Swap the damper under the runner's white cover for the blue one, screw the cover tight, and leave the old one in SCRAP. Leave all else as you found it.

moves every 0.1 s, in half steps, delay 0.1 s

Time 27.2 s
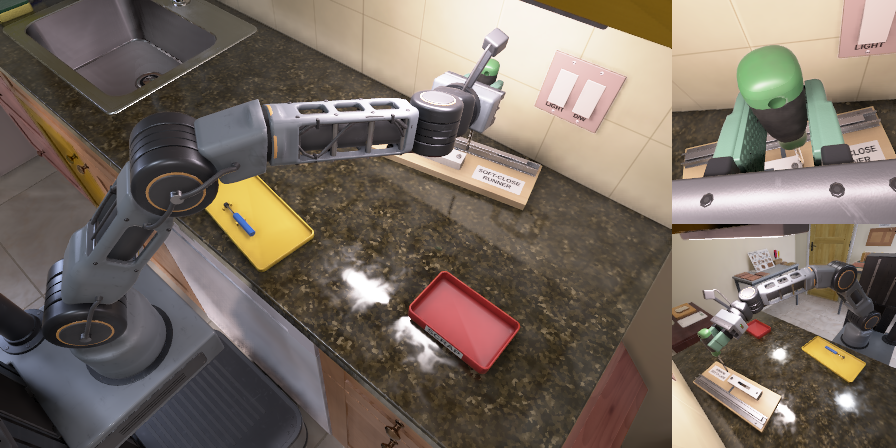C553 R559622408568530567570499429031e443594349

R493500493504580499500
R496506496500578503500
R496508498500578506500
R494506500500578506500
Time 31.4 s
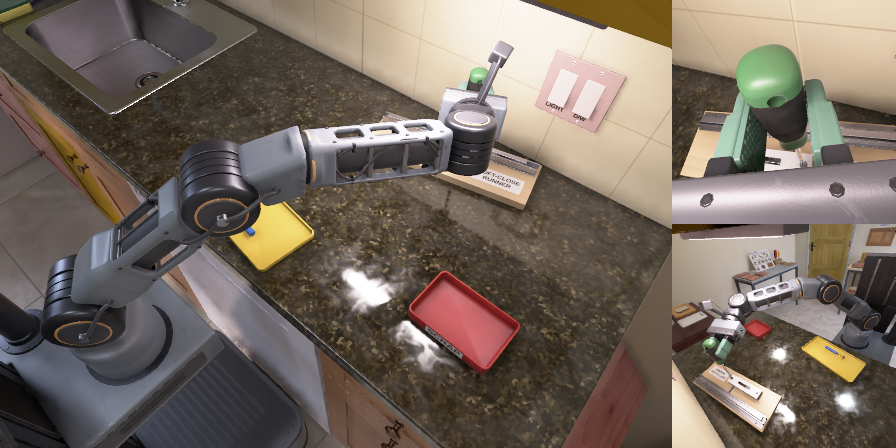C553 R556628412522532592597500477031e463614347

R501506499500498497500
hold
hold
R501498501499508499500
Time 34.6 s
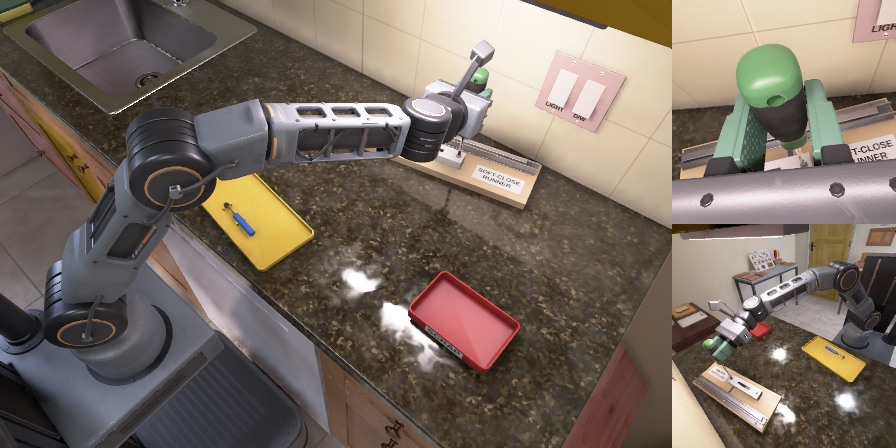C553 R557628412553531579583500444031e450599348

R497504503499448499500
R500498500
R503492500500504497500
R506488500500536497500
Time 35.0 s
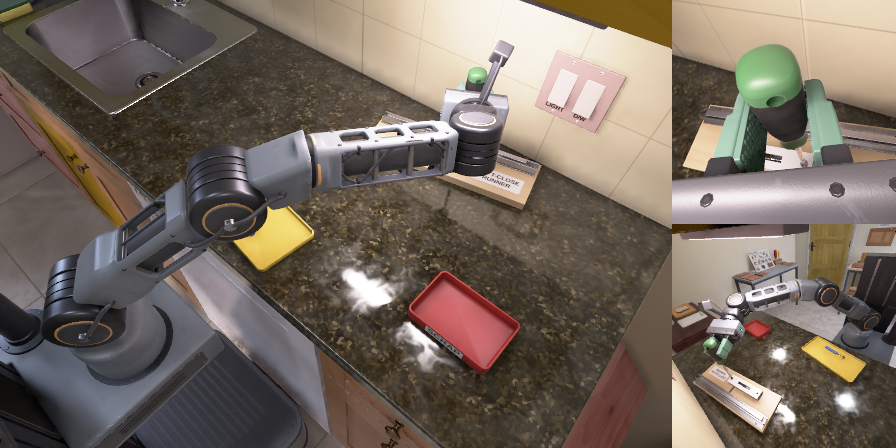C553 R556628412522532592597501476031e462612347

R507488499500560497500
R503492497501578499500
R503496495501590499500
R505498493501596499500
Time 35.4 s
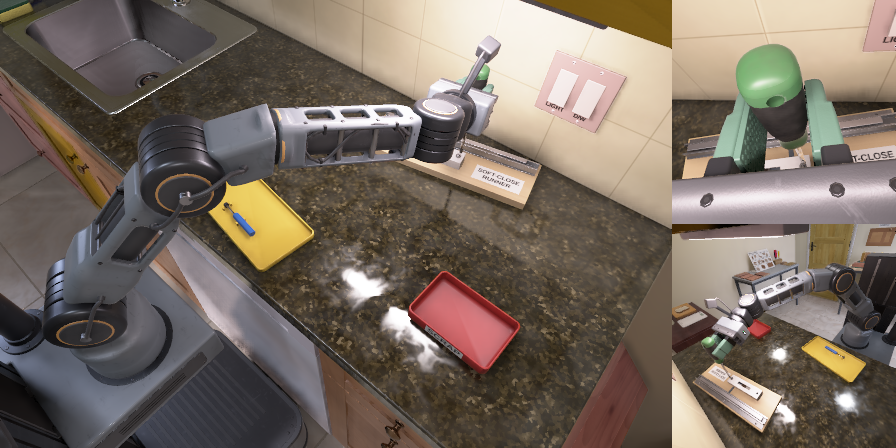C553 R557626412557531576580500440031e448598349

R505498490503598500500
R505500490501598501500
R505496493501596501500
R502502496500590503500
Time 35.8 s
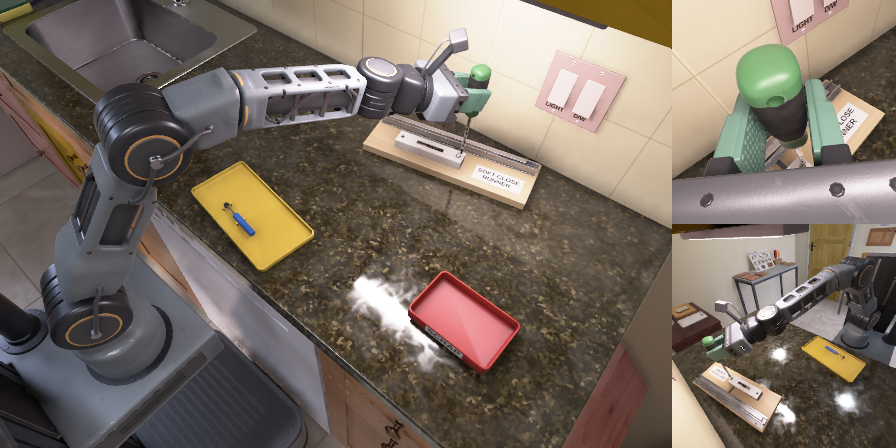C553 R558626409595531510511499401031e441597361

R499502496501580501500
R497504497501558501500
R496506498500536500500
R499508499
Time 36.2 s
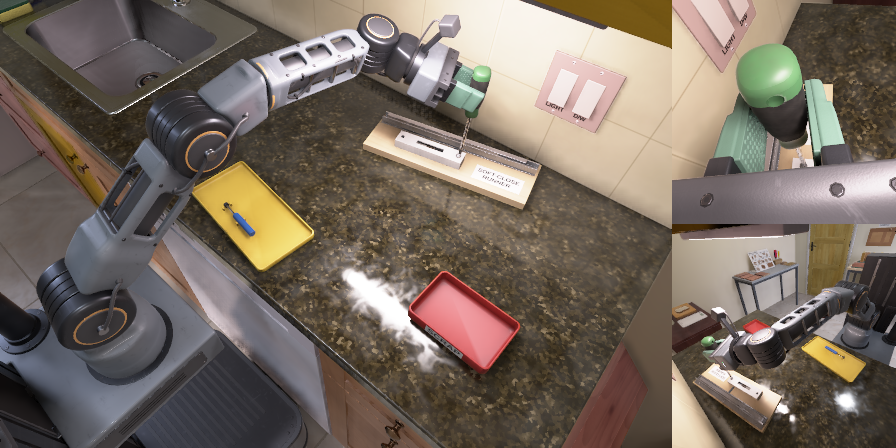C553 R558627409587532463461499408031e449613374

R501510501500494500500
R503510503500472500500
R504508502499452499500
R503506503500438500500
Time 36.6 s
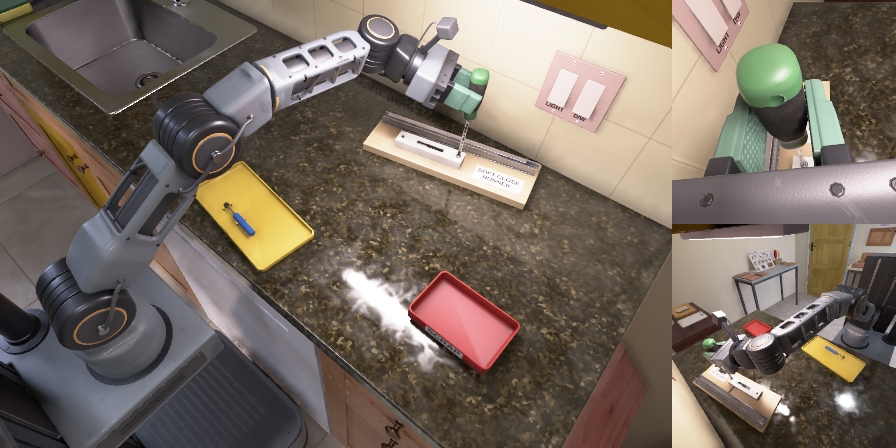C553 R558628409591531472471500404031e445605369

R503506506499432501500
R501506507497430503500
R501508507496428501500
R500508506497428500500
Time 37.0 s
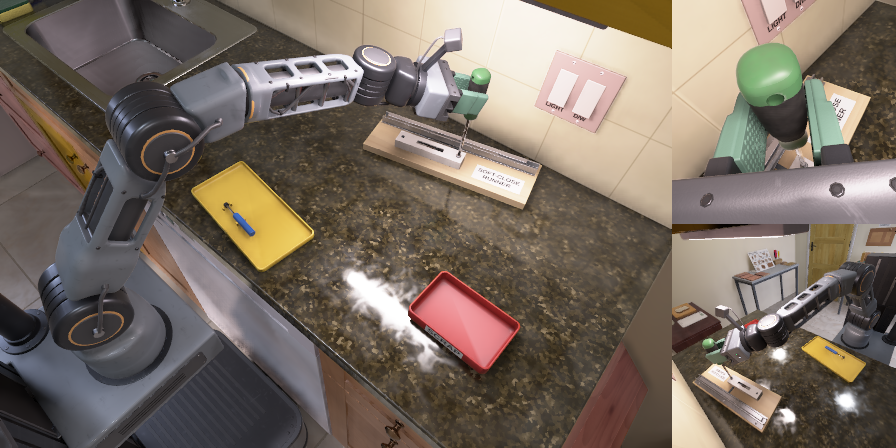C553 R558628410594531514515500401031e441596359

R498508504497428500500
R496508504496428498500
R496508504496428498500
R496508504496430498500
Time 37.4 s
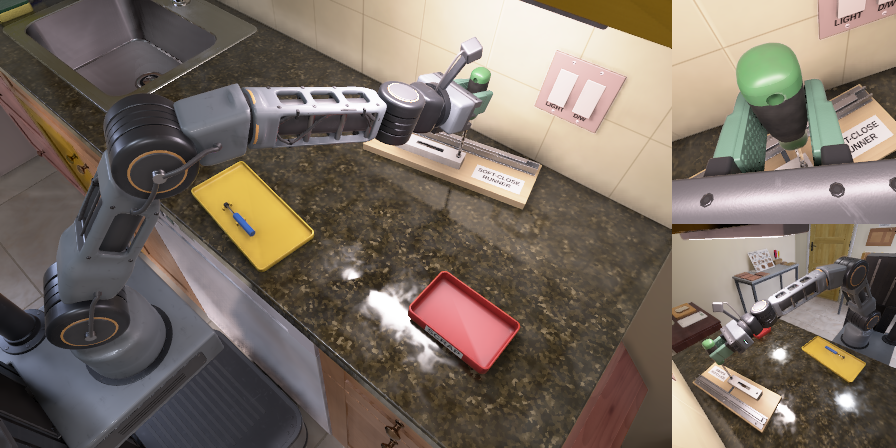C553 R557628412569531566569500428031e446597349

R496506504496432498500
R497506503496436498500
R496504501499446499500
R497504500500466497500
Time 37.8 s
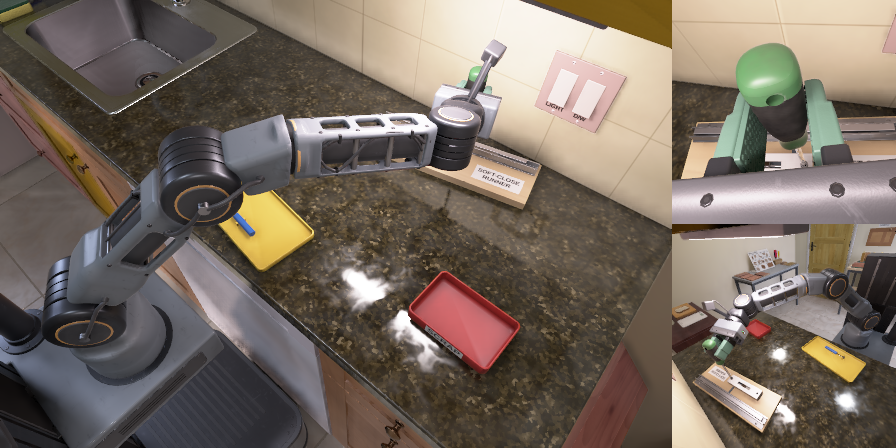C553 R556628412534532589593500464031e457607348

hold
hold
R501498501499506499500
R501492501499518499500
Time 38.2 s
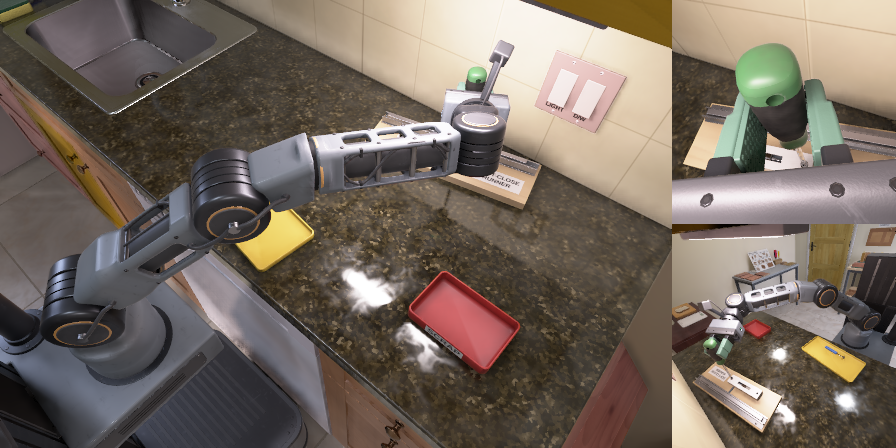C553 R556628412520531593598500478031e463614347

R503488500500540497500
R504488499501560499500
R503492497503578500500
R504496496503590500500
